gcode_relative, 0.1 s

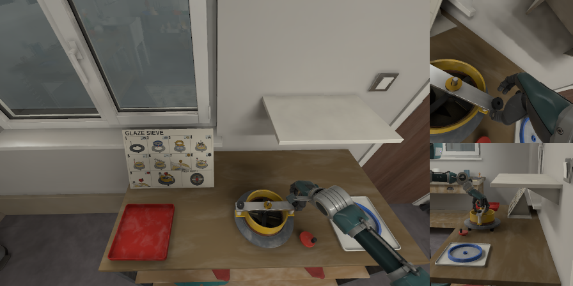R 467 -340 151, 1 0 -100, 99 -11 1, 48, tips 19 14 125, 24 77 125, 6 78 125, -10 40 66, -21 39 59. Base. Camera 132 -9 821, 71 -3 -71, -4 -100 0

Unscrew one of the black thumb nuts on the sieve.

G91 G1 X-1.3 Y0.2 Z0.0 A0.0 B0.0 C0.0 S47.9
M100 (thumb) -0.9 1.9 0.1
